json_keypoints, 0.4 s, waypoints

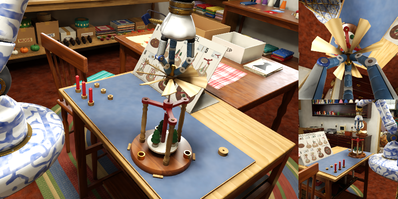R 495 -133 311, 0 0 -100, 100 1 0, 9, tips 0 -12 145, 11 6 147, -12 7 146. Base. Camera 82 -640 606, 48 70 -52, 85 -52 9
{"arm": {"points": [494.9, -133.6, 430.8, 480.2, -133.3, 310.8, 509.6, -132.9, 310.8], "thumb": [0.0, -11.9, 145.3], "index": [10.9, 5.8, 146.6], "middle": [-12.2, 6.7, 146.2]}, "base": [0.0, 0.0, 0.000]}

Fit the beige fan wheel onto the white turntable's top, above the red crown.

{"arm": {"points": [494.9, -136.2, 413.0, 480.1, -136.6, 293.0, 510.3, -136.2, 293.1], "thumb": [0.0, 5.8, 134.5], "index": [-15.1, -8.2, 127.6], "middle": [14.1, -7.5, 127.3]}, "base": [0.0, -0.1, 0.000]}
